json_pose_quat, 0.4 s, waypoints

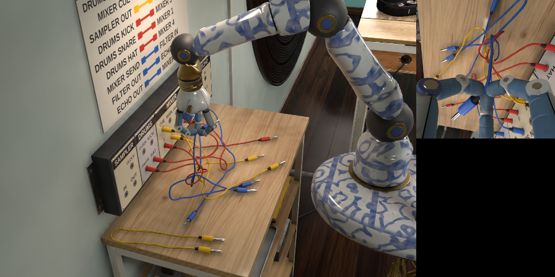R 533 136 214, -3 -7 -100, 96 -27 -1, 1, tips 0 -11 132, 7 5 132, -4 4 133. Base. Camera 90 1079 896, 33 -76 -56, -93 -37 -5
{"arm": {"position": [0.533, 0.136, 0.214], "rotation": [0.019, 0.796, 0.604, -0.030], "gripper": 0.001, "thumb": [0.000, -0.011, 0.132], "index": [0.007, 0.005, 0.132], "middle": [-0.004, 0.004, 0.133]}, "base": [0.000, 0.000, 0.000]}

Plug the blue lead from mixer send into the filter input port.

{"arm": {"position": [0.544, 0.055, 0.244], "rotation": [0.043, 0.501, 0.864, -0.031], "gripper": 0.000, "thumb": [0.000, -0.005, 0.128], "index": [-0.001, 0.000, 0.126], "middle": [0.005, -0.003, 0.125]}}
